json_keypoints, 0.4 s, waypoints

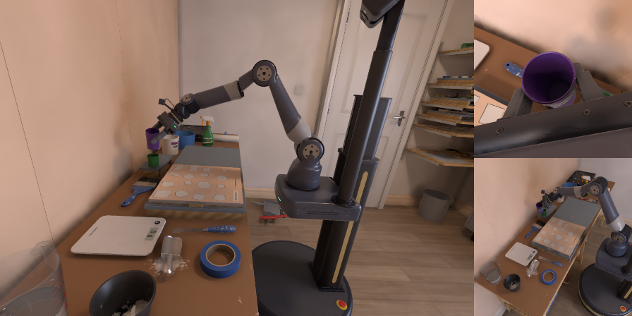R 741 -10 227, 70 30 -65, 57 -78 25, 54. Base. Camera 410 901 484, -4 -94 -34, -100 2 7
{"arm": {"points": [657.5, -46.0, 305.1, 719.9, 19.3, 217.9, 762.4, -38.4, 236.6]}, "base": [0.0, 0.0, 0.000]}

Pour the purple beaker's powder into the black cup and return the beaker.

{"arm": {"points": [675.3, -133.1, 298.0, 741.6, -67.9, 214.7, 777.8, -125.3, 227.1]}, "base": [0.0, -0.2, 0.000]}
